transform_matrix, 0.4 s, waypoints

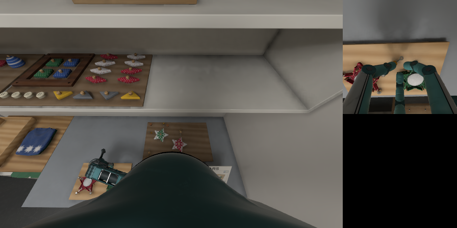R 224 434 72, 0 0 -100, -52 -85 0, 21, tips 0 -19 152, 16 9 152, -16 9 152. Base. Camera 101 1 922, 57 0 -82, 1 -100 0
matrix: 0.852 -0.524 0.002 0.224 -0.524 -0.852 -0.005 0.434 0.004 0.003 -1.000 0.072; gripper: 0.021; thumb: 0.000 -0.019 0.152; index: 0.016 0.009 0.152; middle: -0.016 0.009 0.152
base: 0.000 0.000 0.000

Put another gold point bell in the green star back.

matrix: 0.528 -0.849 0.004 0.354 -0.849 -0.528 -0.001 0.367 0.003 -0.003 -1.000 0.071; gripper: 0.024; thumb: 0.000 -0.020 0.152; index: 0.017 0.010 0.152; middle: -0.018 0.010 0.152
